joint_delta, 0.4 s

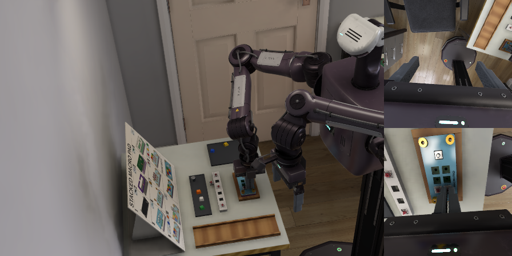R joints 75 58 -105 120 -69 -21 72, 338 -219 41, 0 0 -100, -97 22 0, 3. L joints 161 35 -130 112 -80 52 151, 402 194 442, 0 0 -100, 0 -100 0, 110. Torso joints 775. Base. Camera 877 1077 1532, -20 -74 -65, -94 33 -9

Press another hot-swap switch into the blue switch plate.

R500504502503500503498515 L503501501502498501500500 B500500500
